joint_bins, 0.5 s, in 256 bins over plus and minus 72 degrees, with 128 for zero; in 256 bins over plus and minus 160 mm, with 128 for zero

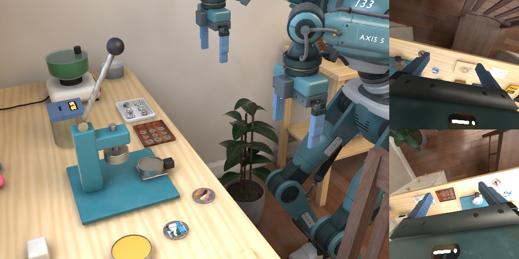R joints 109 29 -92 91 -73 97 -117, 469 -103 1036, 0 0 -100, 0 100 0, 110. L joints 111 54 -100 91 102 -97 36, 486 311 1013, 0 0 -100, 0 100 0, 110. Torso joints 335. Camera 950 925 1444, -33 -80 -50, -92 39 -3

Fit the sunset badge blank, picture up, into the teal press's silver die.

128 128 128 128 128 128 128 255 124 125 131 129 124 133 106 238 128
